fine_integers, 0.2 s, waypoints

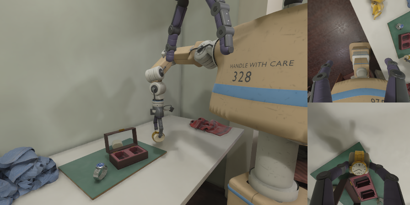R 167 -470 117, 0 0 -100, 18 98 0, 44, tips 0 -30 145, 0 30 146. L 346 16 466, 0 0 -100, 0 -100 0, 126, tips 0 75 146, 0 -74 147. Base. Camera 532 256 428, -42 -89 -18, -90 43 0
16700,-47001,11741,-2765,-31256,-69,4358,0,-2989,14540,0,3029,14599,34620,1645,46605,-31399,6,20,12610,0,7455,14602,0,-7404,14656,0,0,0

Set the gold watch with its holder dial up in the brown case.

18695,-46840,11683,-3989,-31116,-85,2859,0,-773,13845,0,-111,13480,34606,1632,46611,-31408,6,2,12610,0,7455,14602,0,-7404,14656,0,-12,3
